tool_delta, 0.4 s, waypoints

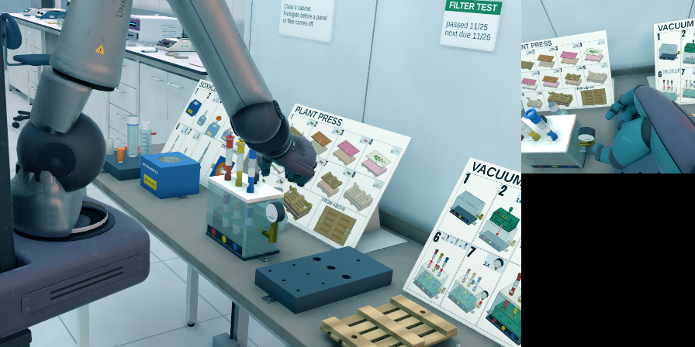R 60 324 1088, -24 71 66, 94 0 34, 25, tips 15 19 124, 15 74 126, 7 43 74, -10 40 66, -21 39 59. Base. Camera 1340, 2 29 96, 100 -7 0

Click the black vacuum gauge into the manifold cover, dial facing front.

done
